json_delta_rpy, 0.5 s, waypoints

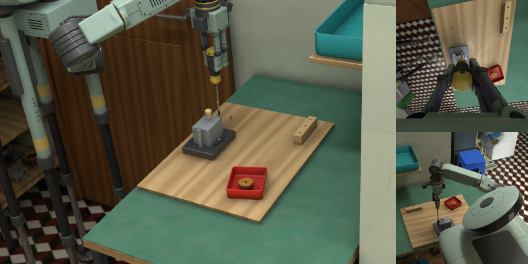R 645 44 258, 1 0 -100, 99 -16 1, 31. Base. Camera 1503 -1283 1008, -49 70 -52, 85 52 -11

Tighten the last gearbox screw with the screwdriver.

{"arm": {"position": {"x": 4.4, "y": -6.1, "z": -4.1}, "rotation": {"roll": 0.4, "pitch": 0.6, "yaw": -70.1}, "grip": 0.00}, "base": {"forward": 0.0, "left": -0.2, "turn_left": 0.0}}
